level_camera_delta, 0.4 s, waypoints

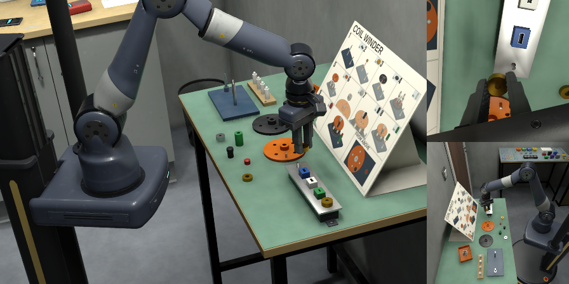R 127 886 1463, 0 100 0, -75 0 -66, 23. Base. Camera 968, -5 50 86, 99 10 0

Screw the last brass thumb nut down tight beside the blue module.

R484507485499447500477 B500500500
